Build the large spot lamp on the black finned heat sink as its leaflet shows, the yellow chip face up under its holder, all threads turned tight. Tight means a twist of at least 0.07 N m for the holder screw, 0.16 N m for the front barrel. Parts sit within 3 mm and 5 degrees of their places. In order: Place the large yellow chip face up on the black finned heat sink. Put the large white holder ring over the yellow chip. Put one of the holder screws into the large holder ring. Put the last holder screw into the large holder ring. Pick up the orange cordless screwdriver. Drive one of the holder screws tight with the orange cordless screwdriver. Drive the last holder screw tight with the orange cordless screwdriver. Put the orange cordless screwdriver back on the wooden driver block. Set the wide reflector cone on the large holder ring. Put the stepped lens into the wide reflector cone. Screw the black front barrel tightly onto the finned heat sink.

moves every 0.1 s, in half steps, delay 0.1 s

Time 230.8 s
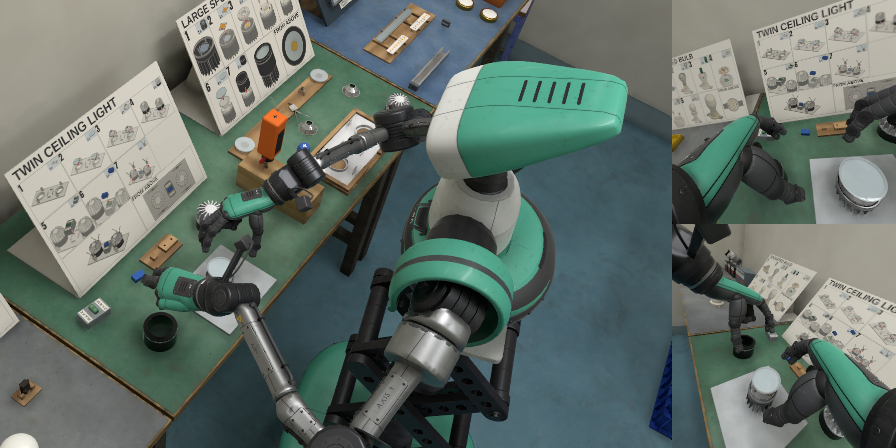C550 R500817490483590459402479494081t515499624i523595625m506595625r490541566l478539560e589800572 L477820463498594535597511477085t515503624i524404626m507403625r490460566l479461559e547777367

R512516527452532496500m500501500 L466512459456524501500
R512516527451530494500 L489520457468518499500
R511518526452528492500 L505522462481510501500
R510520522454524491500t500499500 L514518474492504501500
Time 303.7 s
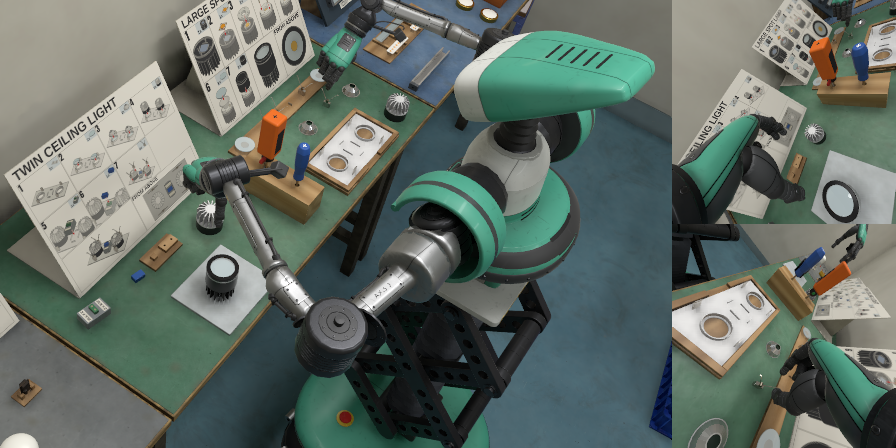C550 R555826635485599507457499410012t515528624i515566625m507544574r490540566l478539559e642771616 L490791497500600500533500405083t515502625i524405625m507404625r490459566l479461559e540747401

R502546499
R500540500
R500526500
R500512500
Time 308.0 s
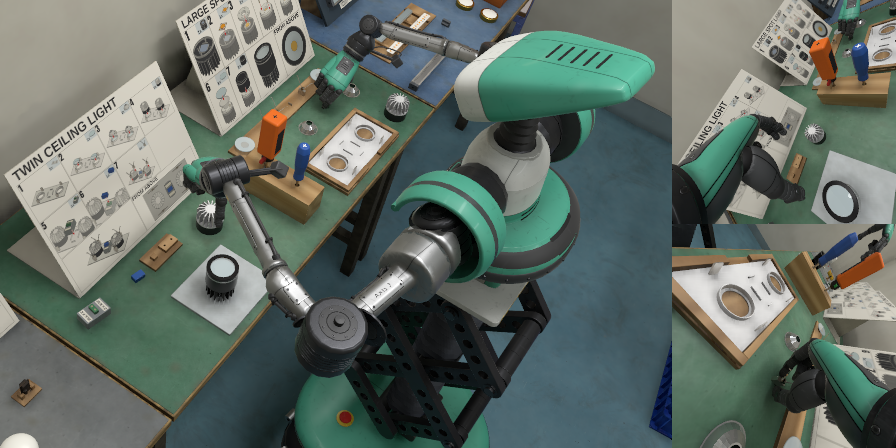C550 R555842635476597511458500409006t515532624i516563625m507544574r490540566l478539559e643778614 L490791497500600500533500405083t515502625i524405625m507404625r490459566l479461559e540747401

Rt500503500i500496500
Rt500503500i500496500
Rt500504500i501495500
Rt500504500i501495500
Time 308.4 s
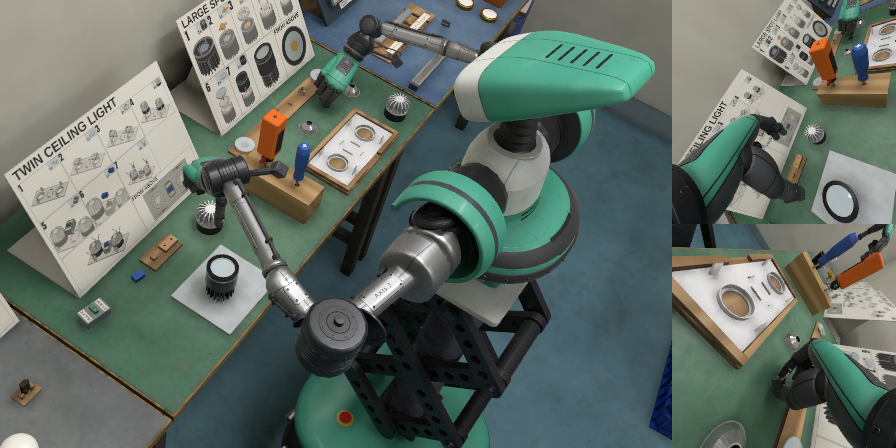C550 R555842635476597511458500409000t515536624i516558625m507544574r490540566l478539559e643778614 L490791497500600500533500405083t515502625i524405625m507404625r490459566l479461559e540747401

Rt500504500i501495500
Rt500502499i500497499
Rt501506497i501493497m500500497r500500498l501500498
Rr500500497
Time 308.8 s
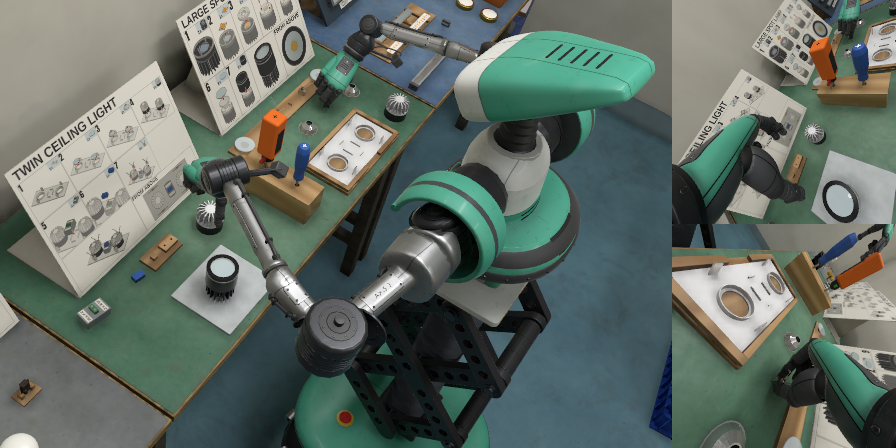C550 R555842635476597511458500409000t515537625i516556626m507544574r490540566l478539559e643778614 L490791497500600500533500405083t515502625i524405625m507404625r490459566l479461559e540747401

Rt501508498i501493498m500500497r500500497l501500497
Rm500500497r500500497
Rm500500497r500500497l500500498
Rm500500497r500500497l500500498
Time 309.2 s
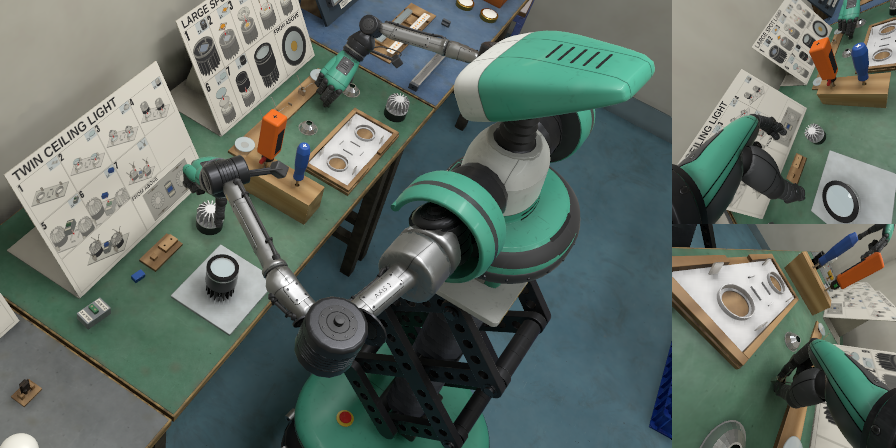C550 R555842635476597511458500409000t515538624i516556626m507544570r490540562l479539556e643778614 L490791497500600500533500405083t515502625i524405625m507404625r490459566l479461559e540747401

hold
R500498500m500500497r500501498l500501498
R500496500
R500488500
R500476500m500501498r499501498l500501499
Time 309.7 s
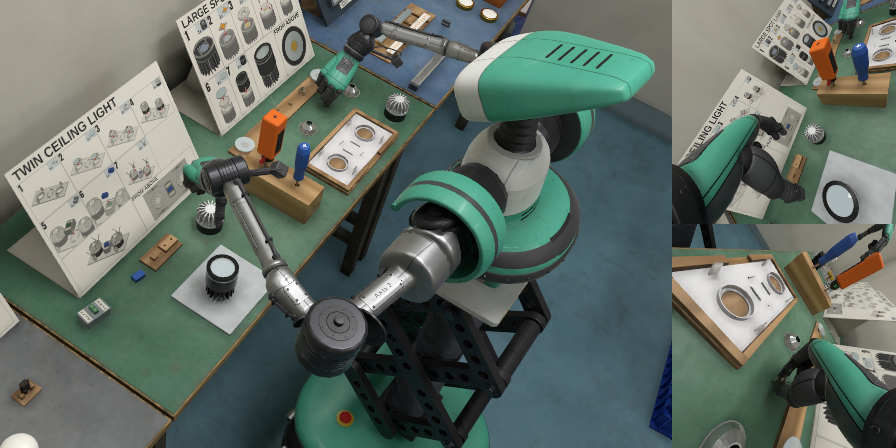C550 R555842635477597511458500409000t515538624i516556626m507544566r490541559l479540553e643778614 L490791497500600500533500405083t515502625i524405625m507404625r490459566l479461559e540747401

R497464497e509482508
R492452491500502503500e511478509
R483446483500506503500
R474442478500510503500
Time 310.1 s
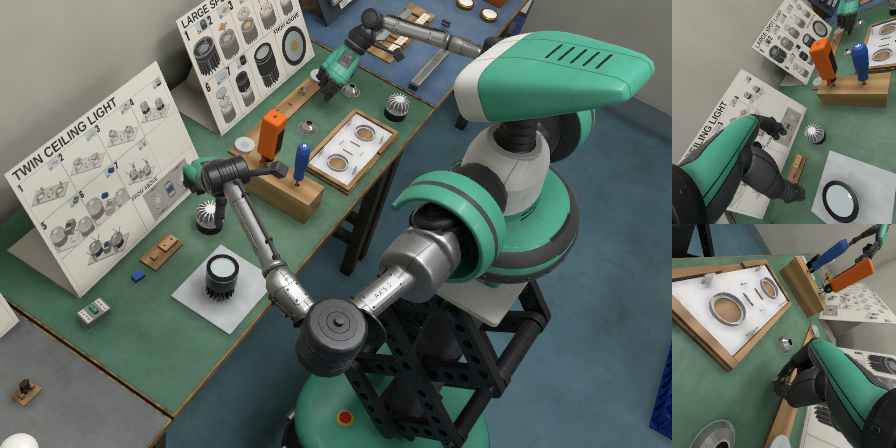C550 R554835634476596511458500409000t515538624i516556626m507545564r490542557l478541552e645775615 L490791497500600500533500405083t515502625i524405625m507404625r490459566l479461559e540748401

R458452475498512504500
R444466480498512504500
R433482486498510504500
R428492490498510504500
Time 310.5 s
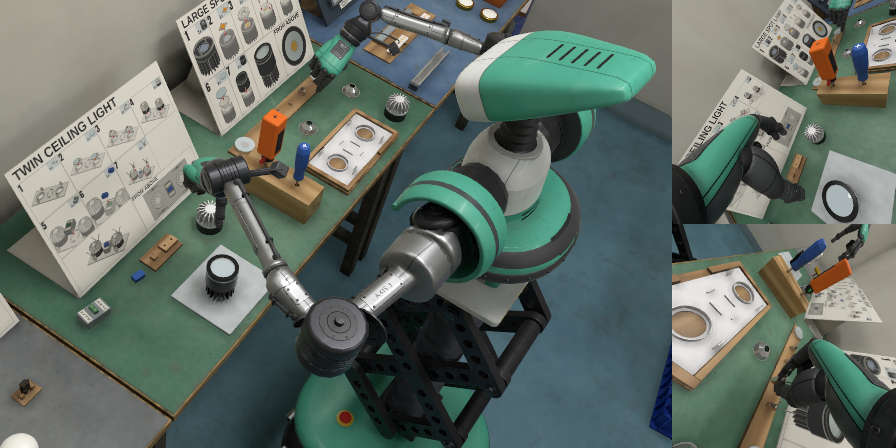C550 R546825630474596513451498413000t515538624i516556626m507545564r490542557l478541552e643773616 L490791497500600500533500405083t515502625i524405625m507404625r490459566l479461559e540747401

R437504493498510504500
R452518499
R471530503501504502500
R484536503
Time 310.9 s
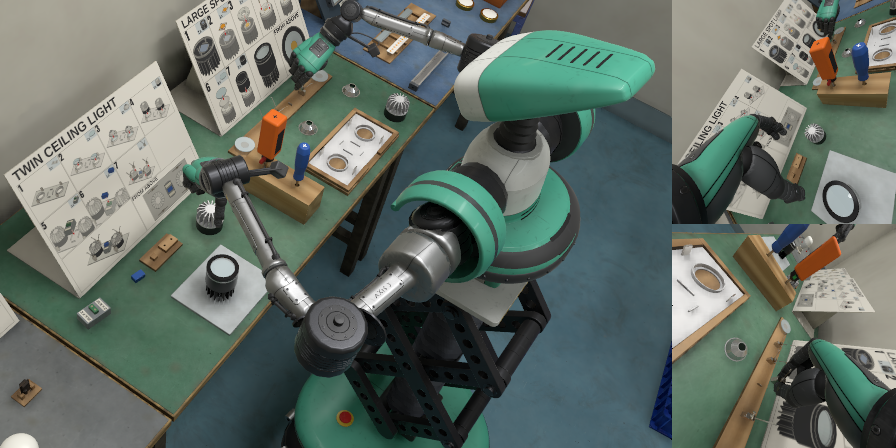C550 R533826629473595513446496416000t515538624i516556626m507545564r490542557l478541552e632774613 L489791497500600500533500405083t515502625i524405625m507404625r490459566l479461559e540747401

R494536502
R498534501
R500528500
R500522500
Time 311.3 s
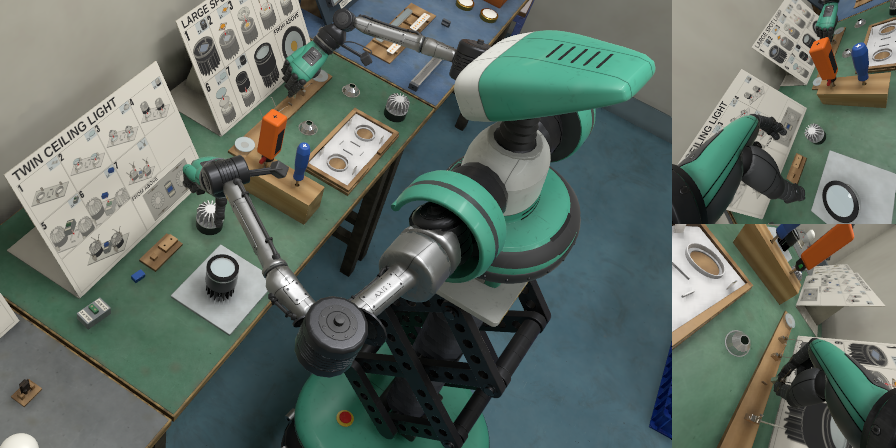C550 R531834629473595514445497416000t515538624i516556626m507545564r490542557l478541552e629777611 L490791497500600500533500405083t515502625i524405625m507404625r490459566l479461559e540747401

R500512500
hold
hold
R502500499
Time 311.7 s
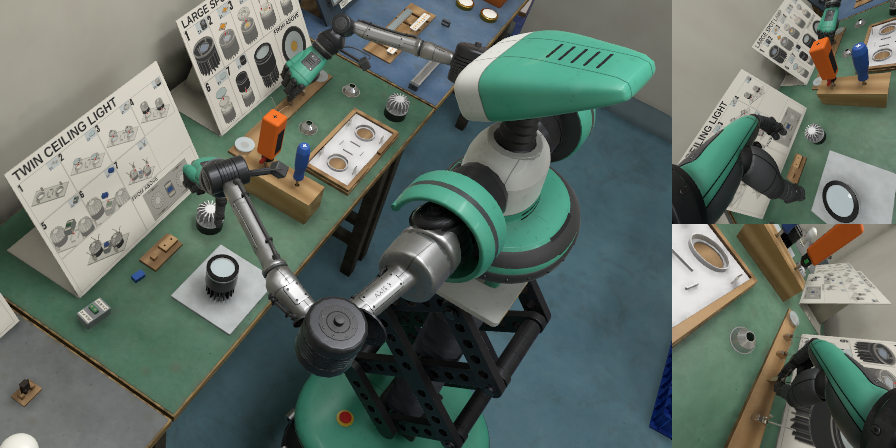C550 R531837629473595514445497416000t515538624i516556626m507545564r490542557l478541552e628778610 L490791497500600500533500405083t515502625i524405625m507404625r490459566l479461559e540747401

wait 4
R500502500498502501500
R498504501497502503500
R498504501497502503500
R497504500497502503500
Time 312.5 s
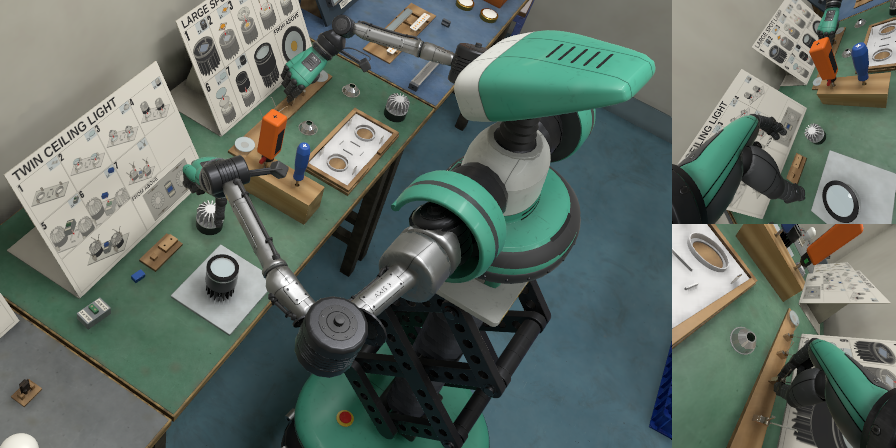C550 R531837629473595513444496417000t515538624i516556626m507545564r490542557l478541552e628778610 L490791497500600500533500405083t515502625i524405625m507404625r490459566l479461559e540747401

hold
hold
hold
R501500502
R501502502
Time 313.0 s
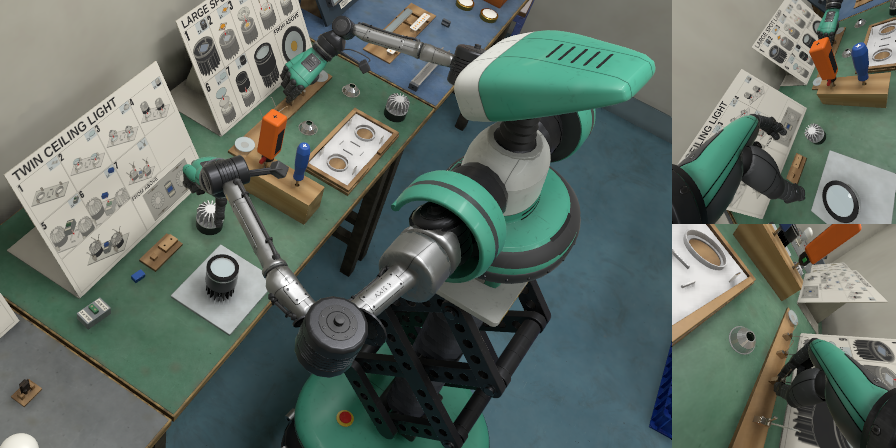C550 R530838629472595512444494418000t515538624i516556626m507545564r490542557l478541552e628779609 L490791497500600500533500405083t515502625i524405625m507404625r490459566l479461559e540747401

R500504500
R500504500
R500504500
R502504499
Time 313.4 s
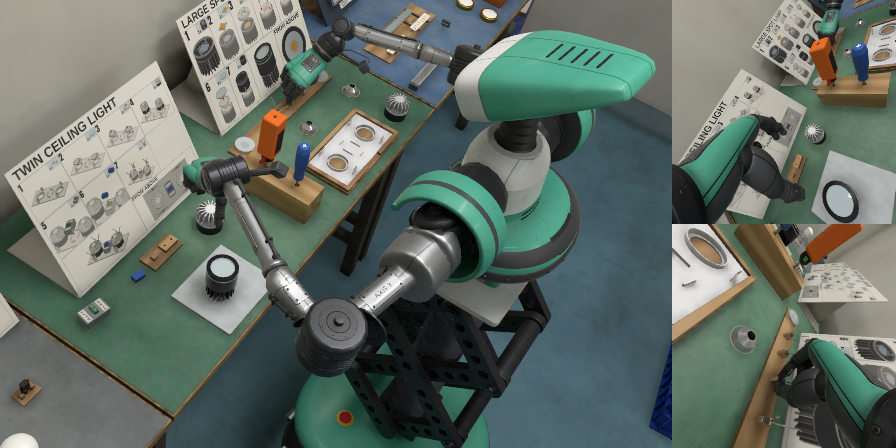C550 R530839629472595512444494418000t515538624i516556626m507545564r490542557l478541552e628779609 L490791497500600500533500405083t515502625i524405625m507404625r490459566l479461559e540747401

hold
hold
hold
R500500500
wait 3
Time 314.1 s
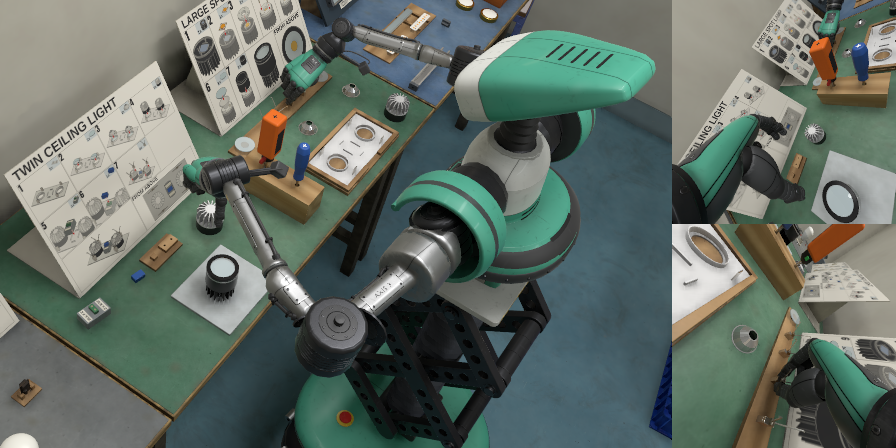C550 R530839629472595512444494418000t515538624i516556626m507545564r490542557l478541552e628779609 L490791497500600500533500405083t515502625i524405625m507404625r490459566l479461559e540747401

R500500500
R500502500
R500504500
R500504500
hold
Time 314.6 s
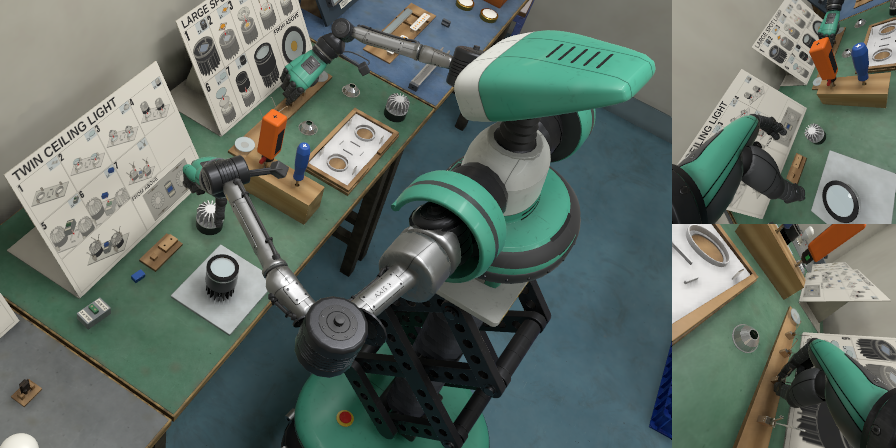C550 R530840629472595512444494418000t515538624i516556626m507545564r490542557l478541552e628779609 L490791497500600500533500405083t515502625i524405625m507404625r490459566l479461559e540747401

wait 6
Rt500503499i501496499
Rt501500500i500499500
Rt500499500i500501500
Rt500498500i500502500
Rt500498500i500502500
Rt500497500i499503500
Rt500496500i499505500m500500502r500500502l500499502
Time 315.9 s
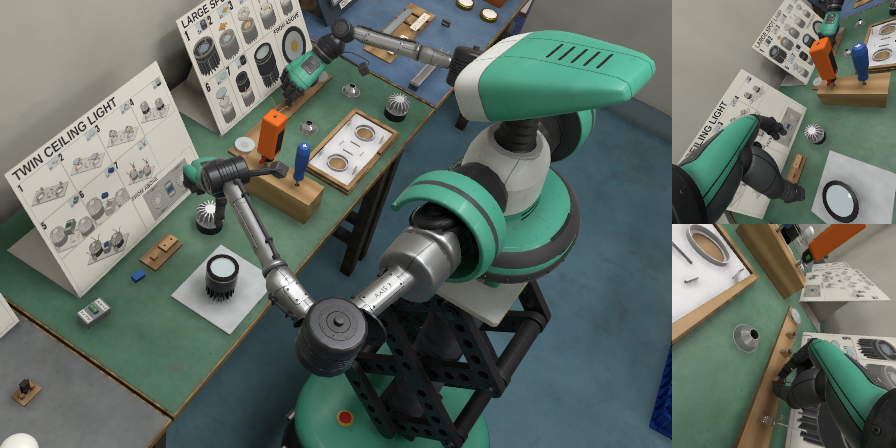C550 R530840629472595512444494418001t515536624i516558626m507545564r490542557l478541552e627780609 L490791497500600500533500405083t515502625i524405625m507404625r490459566l479461559e540747401

Rm500497504r500500504l500499504
Rm500498505r500499503
Rt500499500m500500503r500500502l500500503
Rm500500502r500500502
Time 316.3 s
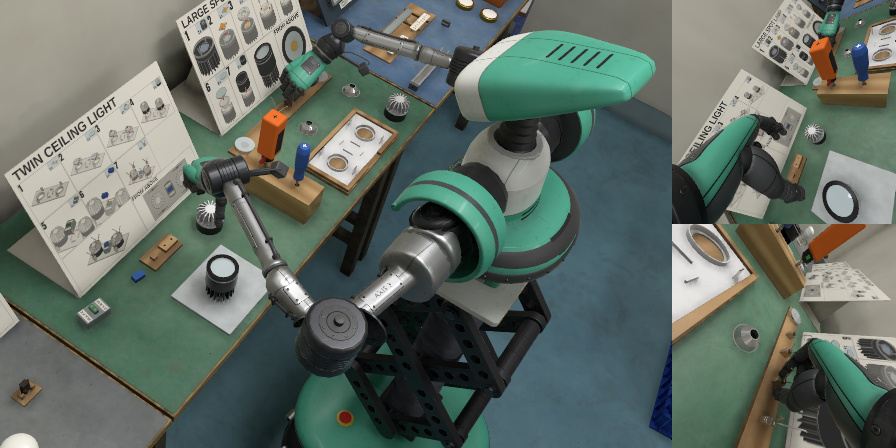C550 R530840629472595512444494418005t515532624i515562626m507543568r490541561l478540556e627780609 L490791497500600500533500405083t515502625i524405625m507404625r490459566l479461559e540747401

Ri500500499m499500502r500500502l501500502
Rr500500502
Rm500500502r500500502
Rm500500502r500500502l500499501
Rm500500502
Rm500501502
Rr500499501l501500501
R500496500
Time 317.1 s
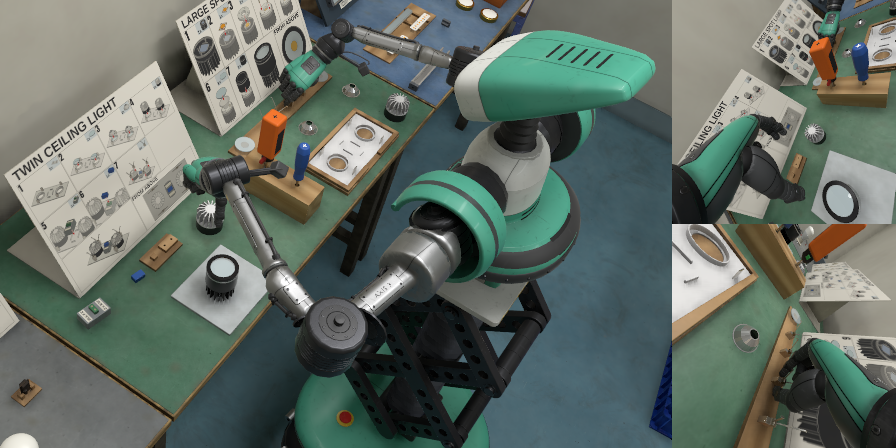C550 R530840629472595512444494418006t515532624i515563625m506543574r490541565l478539559e627780609 L490791497500600500533500405083t515502625i524405625m507404625r490459566l479461559e540747401

R500492500
R500486500e505488509
R502480499e506486510
R503470500
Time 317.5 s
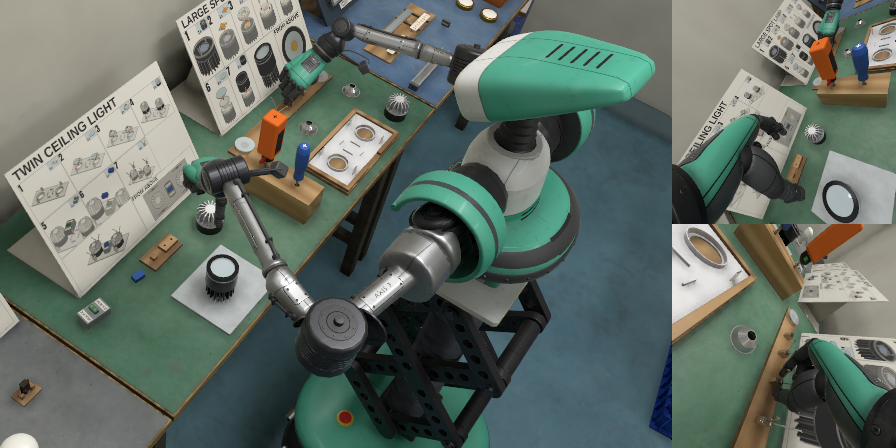C550 R530838629472595512444494418007t515532624i515563625m506544574r490540566l479539560e628779609 L490791497500600500533500405083t515502625i524405625m507404625r490459566l479461559e540747401

R502458499
R502450499
R504444499
R510442494
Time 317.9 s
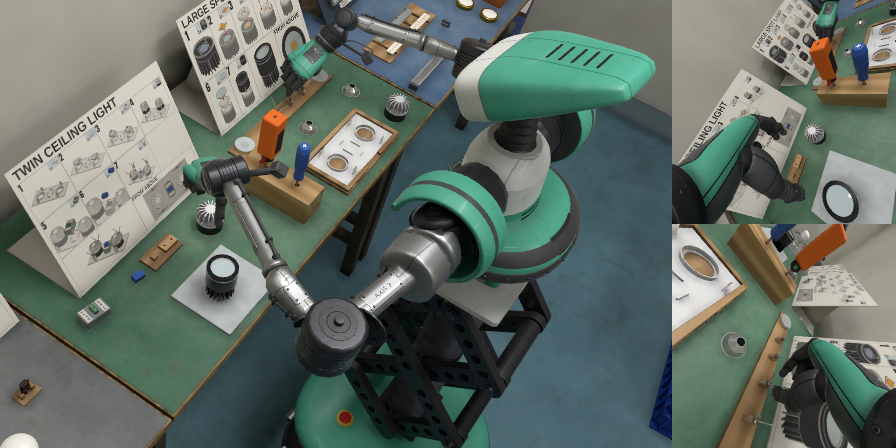C550 R531830629472595512444494418007t515532624i515563625m506544574r490540566l479539560e630776611 L490791497500600500533500405083t515502625i524405625m507404625r490459566l479461559e540747401

R525442487
R531448481
R528458484
R519476489499500498500
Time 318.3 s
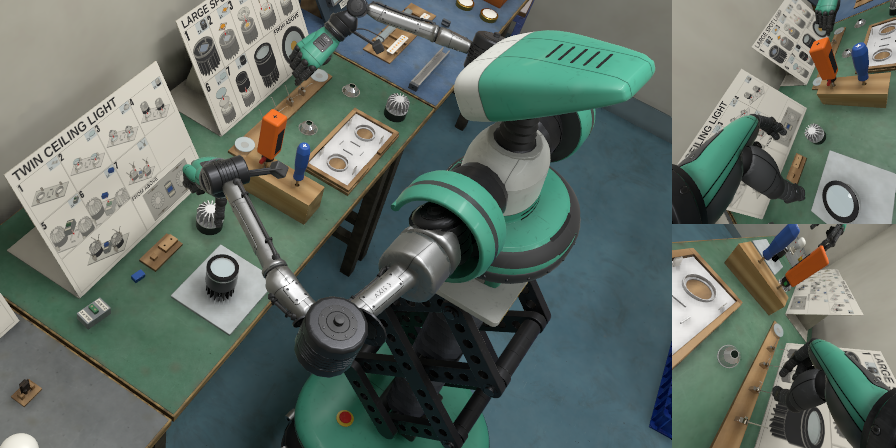C550 R535818626471595513444494418007t515532624i515563625m506544574r490540566l479539560e637772615 L490791497500600500533500405083t515502625i524405625m507404625r490459566l479461559e540747401

R509490495
hold
R499500498
hold
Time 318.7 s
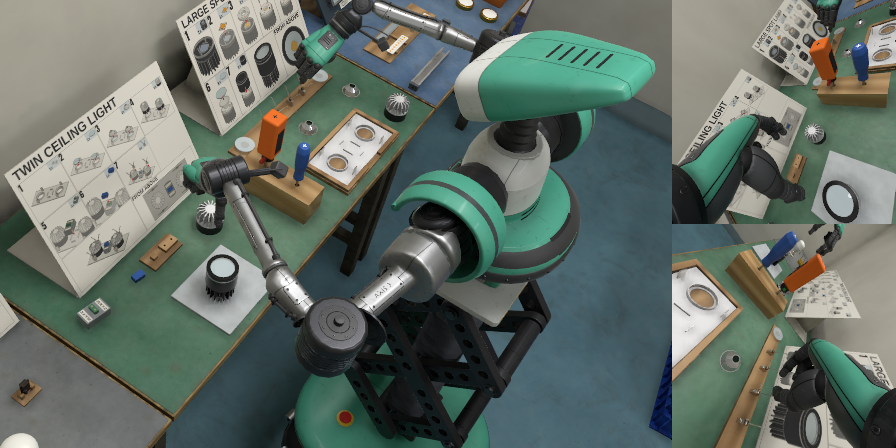C550 R537816626472595512443494418007t515532624i515563625m506544574r490540566l479539560e640771616 L490791497500600500533500405083t515502625i524405625m507404625r490459566l479461559e540747401

hold
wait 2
R507490496t500493500i500506500
R516476491t500488500i500511500
R531460484t500483500i500516500
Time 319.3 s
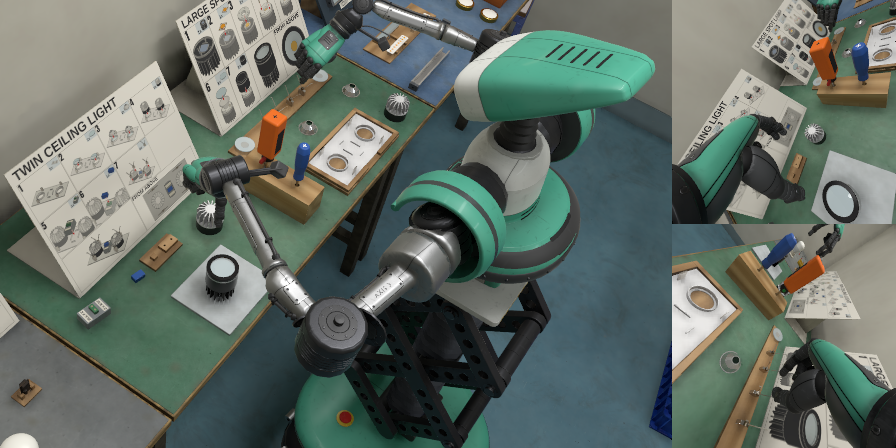C550 R538815625472595512444494418012t515528624i515566625m506544574r490540566l479539560e641771616 L489791497500600500533500405083t515502625i524405625m507404625r490459566l479461559e540747401

R543448477t500482500i499517500e550474513
R552442472t500484500i500516500
R554444471i500510500
R545458475
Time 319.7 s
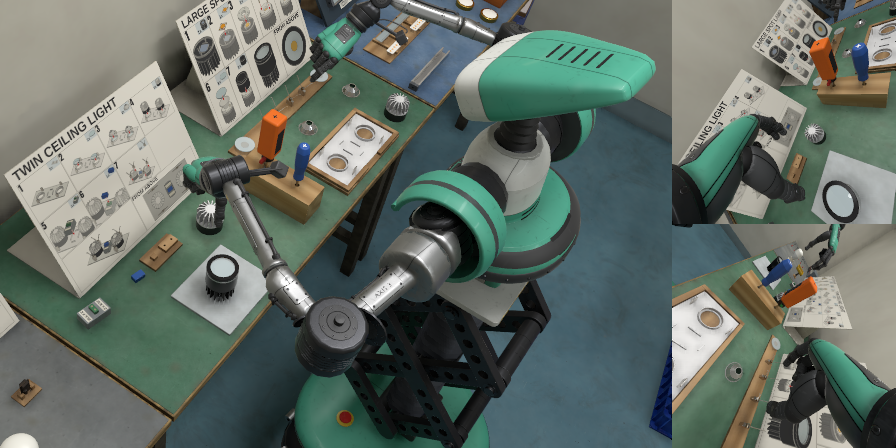C550 R546805620472595513443494418043t515508625i515587625m506544574r490540566l479539560e650767618 L490791497500600500533500405083t515502625i524405625m507404625r490459566l479461559e540747401

R531472484
R515488493
R506496498
hold
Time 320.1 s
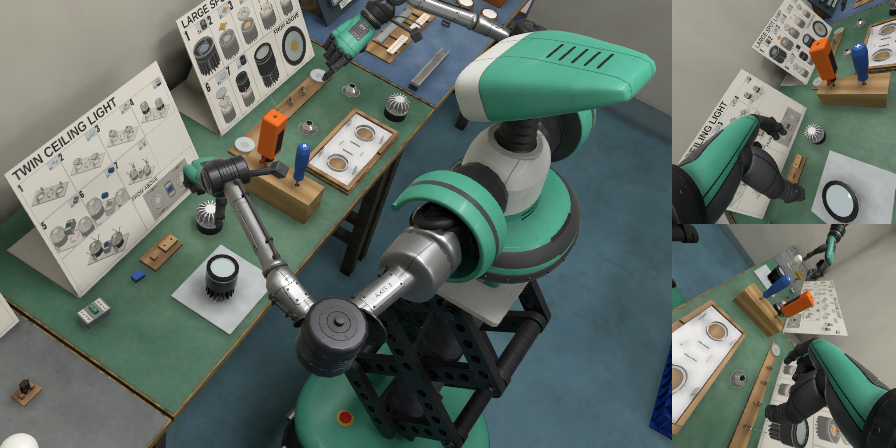C550 R552800617472595513443494418047t515504624i515589625m506544574r490540566l479539560e657764618 L490791497500600500533500405083t515502625i524405625m507404625r490459566l479461559e540747401

hold
hold
hold
hold
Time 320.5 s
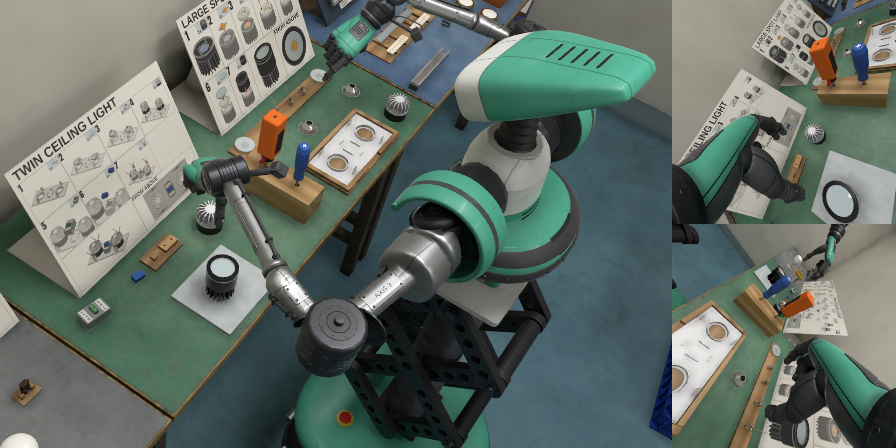C550 R552800617472595512443494418047t515504624i515589625m506544574r490540566l479539560e658764618 L490791497500600500533500405083t515502625i524405625m507404625r490459566l479461559e540747401

hold
hold
hold
hold
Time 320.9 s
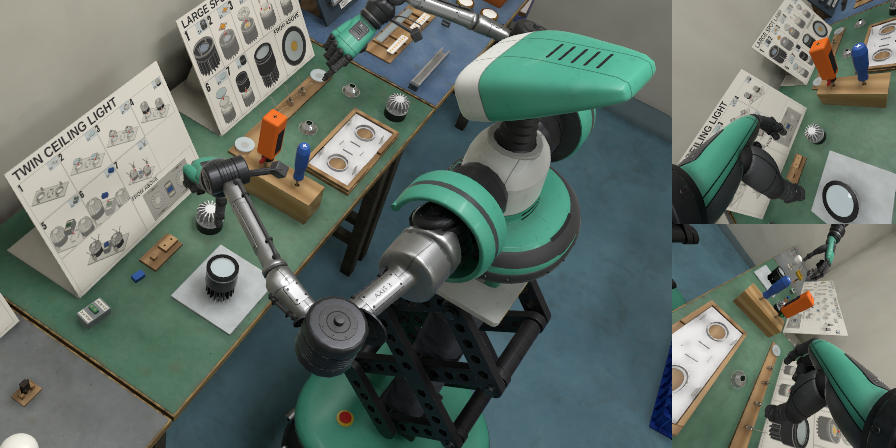C550 R552800617472595512443494418047t515504624i515589625m506544574r490540566l479539560e658764618 L490791497500600500533500405083t515502625i524405625m507404625r490459566l479461559e540747401

done
